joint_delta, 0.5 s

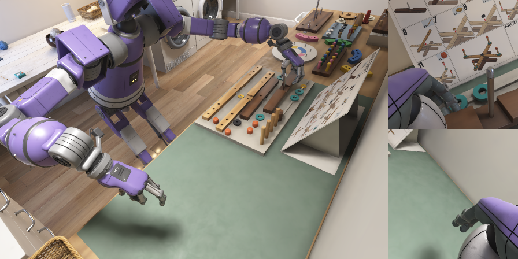R joints 83 82 -46 99 93 -62 -11, 511 -396 173, 0 0 -100, 91 41 0, 96, tips 15 -12 123, 24 105 124, 6 106 125, -10 40 66. L joints 67 61 -25 70 80 -60 -4, 582 453 68, 0 -24 -97, -100 0 0, 34, tips 15 -23 124, 25 -71 125, 6 -71 125, -10 -42 57. Torso joints 387. Base. Camera 876 -542 736, -49 52 -70, 79 61 -10

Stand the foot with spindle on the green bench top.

R500500500499500500500500t500500500m499500500r500500500 L559554486648456430709485t504460484i497522493m499520492r500499498 B500500500
